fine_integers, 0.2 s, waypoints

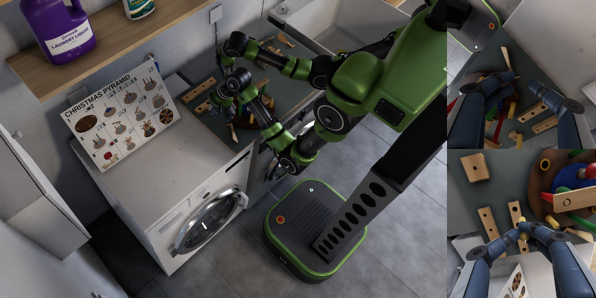R 654 107 1010, -2 0 -100, -99 10 2, 0, tips 0 -9 145, 12 3 145, -12 11 147. L 502 264 1005, -5 -6 -100, 76 65 -8, 20, tips 0 19 145, 12 -18 147, -12 -18 146. Base. Camera -123 863 2198, 37 -36 -86, -68 -73 1
65417,10702,100975,20995,-23208,-265,0,0,-939,14459,1151,332,14528,-1151,1119,14659,50154,26350,100541,-13037,-28383,1229,2019,0,1909,14538,1152,-1807,14660,-1151,-1832,14647,0,0,0

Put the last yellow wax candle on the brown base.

62196,4330,102892,17002,-26051,-667,0,0,-245,14228,1151,-58,14355,-1152,401,14363,50182,26346,100537,-13037,-28385,1214,2032,0,1901,14542,1152,-1904,14653,-1152,-1820,14644,-5,-2,1
